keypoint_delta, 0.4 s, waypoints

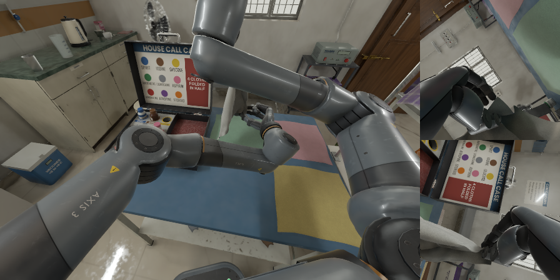R 70 160 482, 65 57 50, -60 -1 80, 0, tips 15 36 124, 24 48 124, 6 47 125, -14 43 56. L 140 358 494, -69 10 72, -72 0 -69, 25, tips 17 -26 124, 25 -67 124, 6 -68 125, -13 -40 67. Base. Head -11 46. Camera 522, 0 72 70, 100 0 0

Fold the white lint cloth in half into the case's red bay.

R500500499500500502500500502t503520493i499493497m500492496r500500500 L500500500507500507493500493t500494500i500504500m500505500r500499500 B500500500
